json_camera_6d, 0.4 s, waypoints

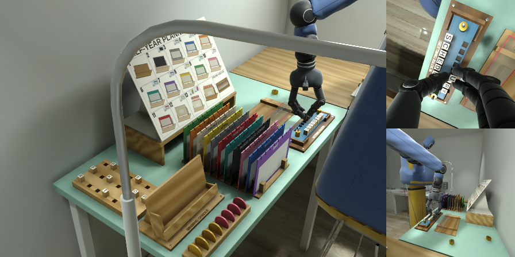R 411 -63 1503, 15 83 54, -94 -5 34, 5, tips 0 -14 176, 15 12 177, -15 15 178. Base. Camera 856, 0 -83 -56
{"arm": {"position": [0.411, -0.063, 1.503], "rotation": [-0.308, 0.556, -0.772, -0.940, -0.050, 0.338], "gripper": 0.005, "thumb": [0.000, -0.014, 0.176], "index": [0.015, 0.012, 0.177], "middle": [-0.015, 0.015, 0.178]}, "base": [0.000, 0.000, 0.000]}

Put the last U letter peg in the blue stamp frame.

{"arm": {"position": [0.410, -0.054, 1.507], "rotation": [-0.313, 0.562, -0.766, -0.937, -0.053, 0.345], "gripper": 0.000, "thumb": [0.000, -0.011, 0.175], "index": [0.015, 0.011, 0.177], "middle": [-0.015, 0.009, 0.176]}, "base": [0.000, 0.000, 0.001]}
